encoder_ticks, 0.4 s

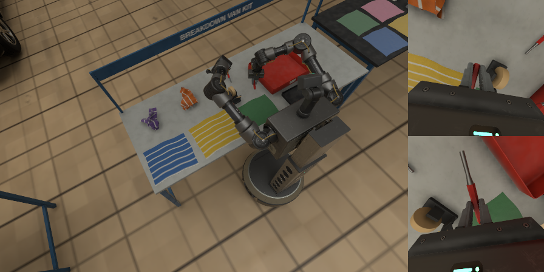R joints 116 6 -113 90 -70 26 24, 538 -64 110, 0 0 -100, -51 -86 0, 15. L joints 120 17 -121 80 -72 27 -17, 620 209 147, 9 2 -100, 22 -97 0, 15. Torso joints 605. Base. Camera -282 697 1407, 43 -15 -89, -48 -87 -9
3371,2112,759,3070,1255,2344,2326,15,3410,2242,666,2953,1228,2354,1854,15,605,0,0,2048

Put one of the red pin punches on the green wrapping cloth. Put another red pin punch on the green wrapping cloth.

3381,2107,785,3155,1268,2326,2587,9,3443,2294,678,3100,1226,2329,2106,10,605,0,0,2048
